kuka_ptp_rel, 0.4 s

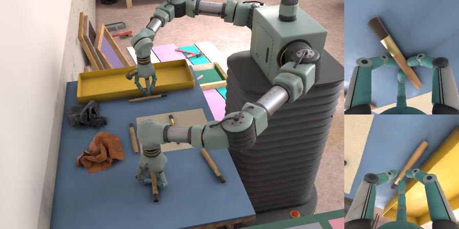R joints 98 30 -111 85 -107 88 -67, 562 -178 61, 0 0 -100, 7 -100 0, 21, tips 0 -19 147, 16 9 147, -16 10 147. L joints 81 40 -92 69 -123 96 -2, 592 317 0, 0 0 -100, 100 -5 0, 24, tips 0 22 133, 16 -10 133, -17 -10 133. Torso joints 311. Base. Camera 619 1151 961, -10 -78 -62, -98 16 -5

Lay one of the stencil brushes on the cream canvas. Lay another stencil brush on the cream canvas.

R: GRIP(21.6)
L: GRIP(6.6)
L: SET_thumb({thumb_x 0.0, thumb_y -5.7, thumb_z -1.7})
L: SET_index({index_x -2.2, index_y 1.3, index_z -2.5})
L: SET_middle({middle_x 4.8, middle_y 2.5, middle_z -2.7})
